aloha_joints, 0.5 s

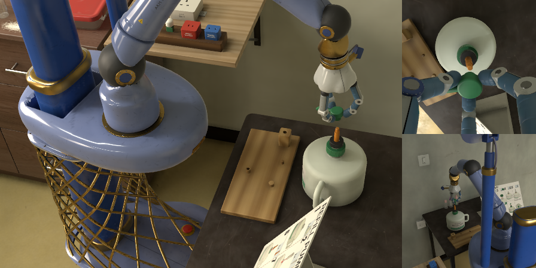R joints -46 31 -36 93 21 57 44, 536 172 255, 8 3 -100, 76 -65 5, 23, tips 0 -19 146, 19 10 145, -16 9 146. Torso joints 503. Base. Camera 932 -885 1328, -42 56 -71, 85 53 -9
[-0.800, 0.544, -0.627, 1.625, 0.374, 1.002, 0.775, 0.16, 0.000, -0.019, 0.146, 0.019, 0.010, 0.145, -0.016, 0.009, 0.146, 0.503, 0.000, 0.000, 0.000]

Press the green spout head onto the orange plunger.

[-0.759, 0.617, -0.614, 1.507, 0.378, 1.129, 0.791, 0.06, 0.000, -0.007, 0.141, 0.004, 0.001, 0.138, 0.000, -0.001, 0.137, 0.503, 0.000, 0.000, 0.000]
